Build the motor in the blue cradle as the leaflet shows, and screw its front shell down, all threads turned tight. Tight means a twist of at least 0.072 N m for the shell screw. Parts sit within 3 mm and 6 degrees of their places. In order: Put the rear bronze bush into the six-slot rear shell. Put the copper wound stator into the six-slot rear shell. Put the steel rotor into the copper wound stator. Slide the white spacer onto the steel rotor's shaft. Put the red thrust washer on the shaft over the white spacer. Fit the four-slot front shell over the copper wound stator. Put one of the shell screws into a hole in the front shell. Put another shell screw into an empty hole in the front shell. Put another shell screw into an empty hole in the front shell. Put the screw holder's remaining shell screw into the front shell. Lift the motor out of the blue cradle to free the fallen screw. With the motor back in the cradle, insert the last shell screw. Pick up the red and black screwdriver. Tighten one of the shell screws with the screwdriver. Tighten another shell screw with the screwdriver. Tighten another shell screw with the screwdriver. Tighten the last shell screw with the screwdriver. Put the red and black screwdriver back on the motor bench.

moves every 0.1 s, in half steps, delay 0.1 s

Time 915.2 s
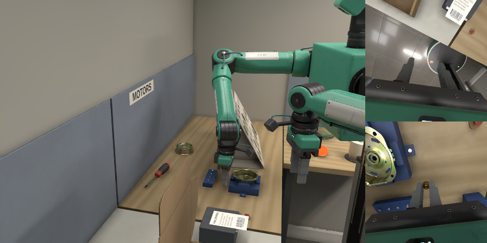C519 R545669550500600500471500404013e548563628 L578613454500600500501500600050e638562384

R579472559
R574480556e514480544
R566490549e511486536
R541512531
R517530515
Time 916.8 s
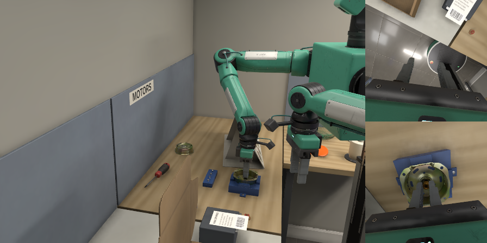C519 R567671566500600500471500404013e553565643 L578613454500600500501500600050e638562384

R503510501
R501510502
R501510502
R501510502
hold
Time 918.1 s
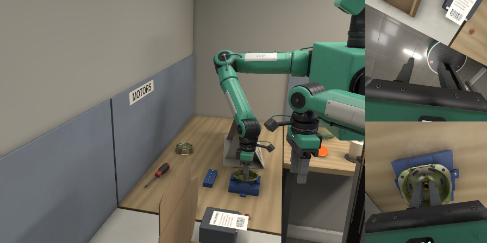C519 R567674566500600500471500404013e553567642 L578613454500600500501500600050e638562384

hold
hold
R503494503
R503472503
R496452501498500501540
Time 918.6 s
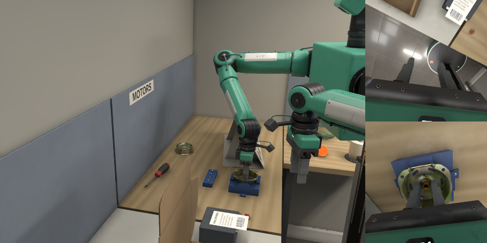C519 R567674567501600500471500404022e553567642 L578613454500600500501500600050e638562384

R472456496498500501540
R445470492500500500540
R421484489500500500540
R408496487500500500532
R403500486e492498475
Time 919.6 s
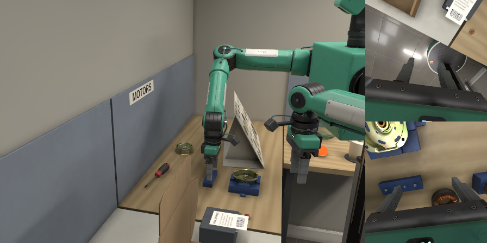C519 R529666561501600500471500404106e551561637 L578613454500600500501500600050e638562384

R403500486
R410502488
R443514493
R476522497
R496516501
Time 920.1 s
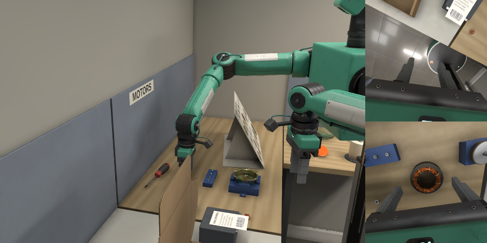C519 R505668557501600500471500404106e548569627 L577613454500600500501500600050e638562384

hold
hold
hold
R501498502
hold
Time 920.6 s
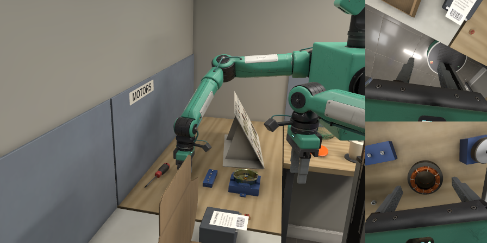C519 R505670557501600500471500404106e548570626 L578613454500600500501500600050e638562384

R503508503500498500500
R504526505500496500500
R504536505501496502500
R503538503
R503528503
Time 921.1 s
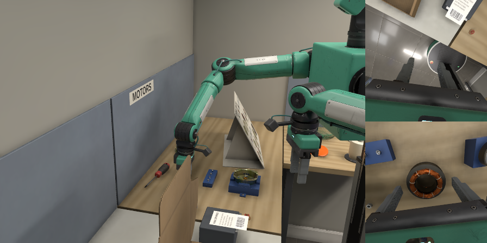C519 R505676558500600500474500404106e549573626 L578613454500600500501500600050e638562384

R503512503
hold
R503498501500498500460
R503498501500498500460
R501498502498500501460
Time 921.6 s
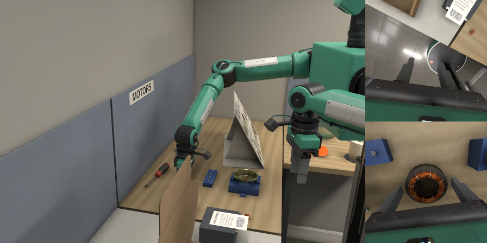C519 R505679558500600500474500403092e549575625 L578613454500600500501500600050e638562384

R501498502498500501460
R501498502500500500490
R501498502500500500490
R501498502498500501490
hold
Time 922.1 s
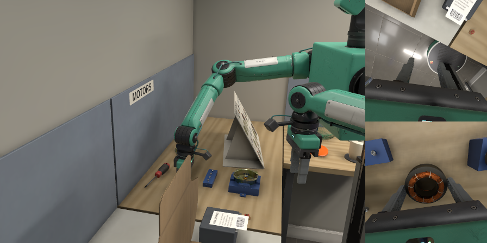C519 R505679558500600500474500403088e549575625 L578613454500600500501500600050e638562384

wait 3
R507472502
R516448503e499460517
R538438509
R569440512500502500500
R591454515
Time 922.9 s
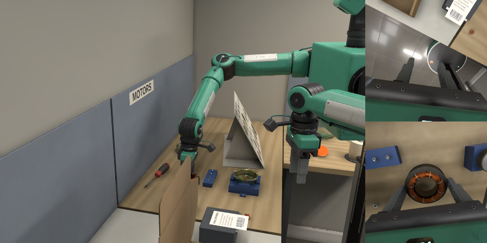C519 R513668559500600500473500404088e549566632 L577613454500600500501500600050e638562384

R603466516
R610476516
R610476518e510472526
R610476518499502498500e510474524 Le494502500
R610474518e510478524
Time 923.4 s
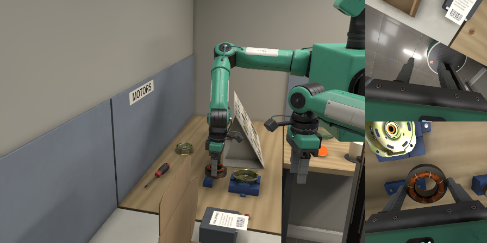C519 R539662563500600500473499404088e552558640 L578613454500600500501500600050e638563384

R610472516500502500500
R608480516
R586494513
R560512510
R532526507
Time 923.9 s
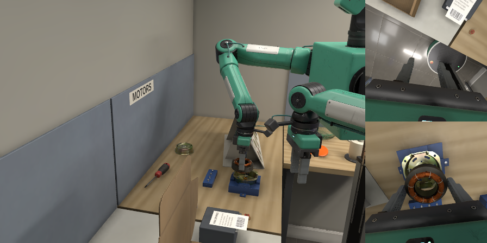C519 R565659566500600500472499404088e554555645 L578612454500600500501500600050e638561384

R511526503
R503514501
hold
R503496501
hold
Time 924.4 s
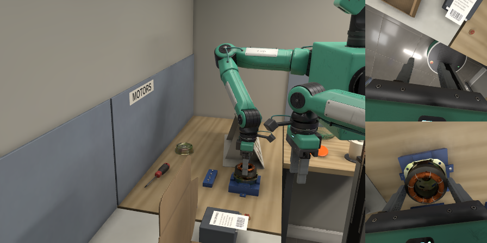C519 R567664567500600500472500404088e553560645 L577613454500600500501500600050e638561384

hold
hold
R501496502e499494498
R503498501500502500500e498494494
R503502501
R503504501500500500500
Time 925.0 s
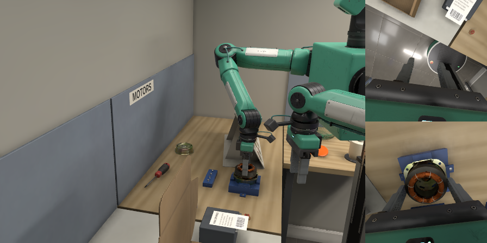C519 R567665567500600500471500404088e553560644 L577612454500600500501500600050e638562384

R503506501
R503506501
R503506501
R503506501
R503506501
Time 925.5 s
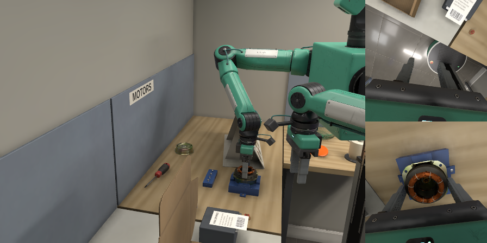C519 R567668567500600500471500404088e553562643 L578613454500600500501500600050e638562384

R503506501
R503504501
R503494501
hold
R501496502
hold
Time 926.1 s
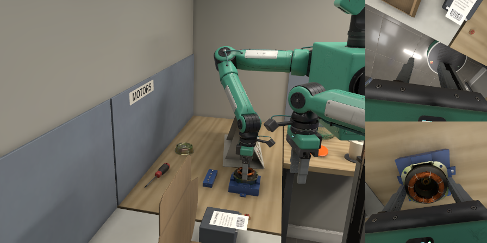C519 R567669566500600500471500404088e553563643 L577613454500600500501500600050e638562384

hold
hold
R503498501500500500514
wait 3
R501498504
R501480504
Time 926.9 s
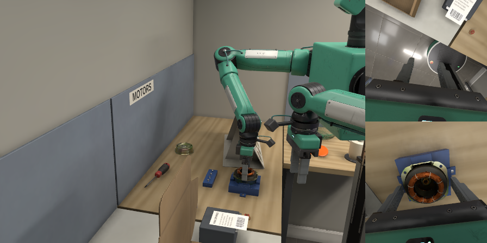C519 R567669566500600500471500404102e553563643 L578613454500600500501500600050e638562384

R501454502500500500460
R489442491500500500460
R470444478500500500460
R448456462500500500460
R432470450500500500461
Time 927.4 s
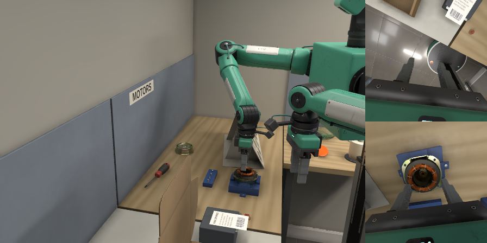C519 R564658564500600500471500404061e553555643 L578612454500600500501500600050e638562384

R424480444e486492454
R422480445e486494450
R424480444e487502452
R424480444e488504449
R424480446
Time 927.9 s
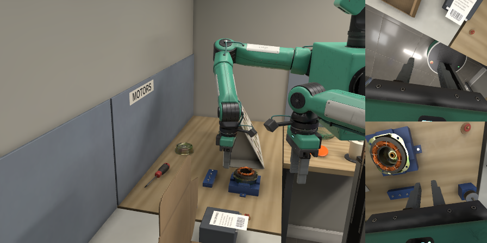C519 R543652549501600500471500404022e549553631 L577613454500600500501500600050e638561384

R424480444
R424480444
R424480444
R424480444
R427480448
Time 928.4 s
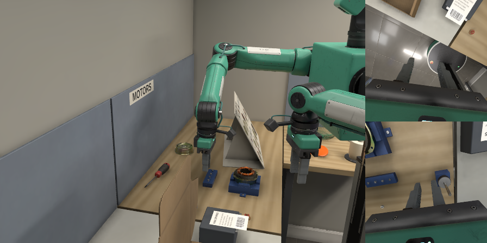C519 R519646532501600500471501404022e547557612 L578613454500600500501500600050e638562384

R449496464499500503500
R476514483
R493516498
hold
R503500503
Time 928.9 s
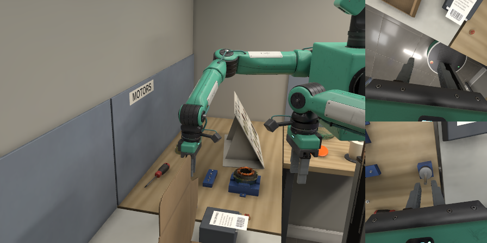C519 R509647525500600500471500404022e547561604 L578613454500600500501500600050e638562384

R503498501
hold
hold
R497512505
R494528508
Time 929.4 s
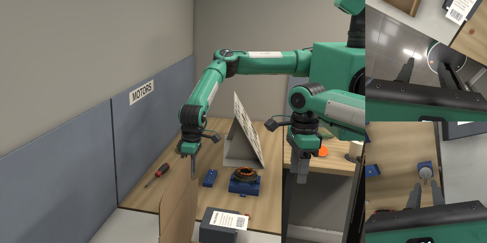C519 R509648525500600500471500404022e547561604 L578613454500600500501500600050e638562384

R498540507
R499544504
R503540501
R503530501
R503516503
